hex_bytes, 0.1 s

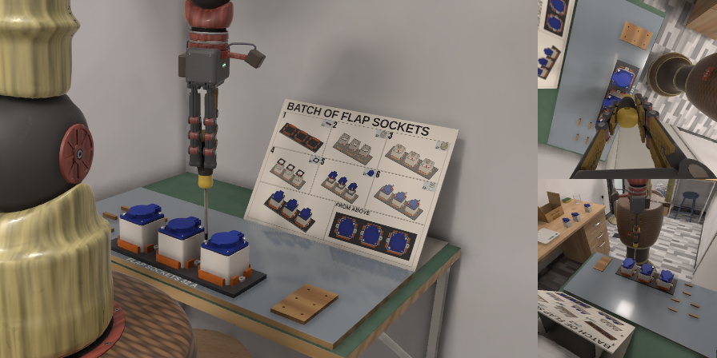R -92 305 1056, 0 100 0, -19 0 -98, 31. Camera 559, 1 31 95, 100 -5 0

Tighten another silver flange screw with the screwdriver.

7F97F9802801801A97D61
